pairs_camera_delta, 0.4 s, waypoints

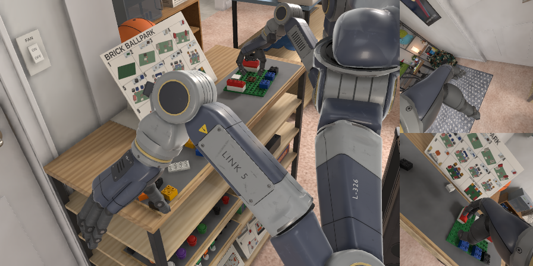R 184 -218 1328, 9 79 61, -92 -16 35, 39, tips 15 20 124, 24 74 125, 6 74 125, -10 40 65, -22 40 59. L -113 136 599, 8 79 60, 95 -25 20, 96, tips 15 12 123, 21 -106 124, 4 -106 125, -13 -107 122, -28 -104 102. Base. Camera 755, -9 -79 -60

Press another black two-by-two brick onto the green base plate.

R: position x=-104 y=+60 z=-85 rotation rx=-0.6 ry=-4.7 rz=-3.3 thumb thumb_x=+0 thumb_y=+0 thumb_z=+0 index index_x=+0 index_y=+0 index_z=+0 middle middle_x=+0 middle_y=+0 middle_z=+0 ring ring_x=+0 ring_y=+0 ring_z=+0 little little_x=+0 little_y=-1 little_z=+1 | L: position x=+0 y=+0 z=+0
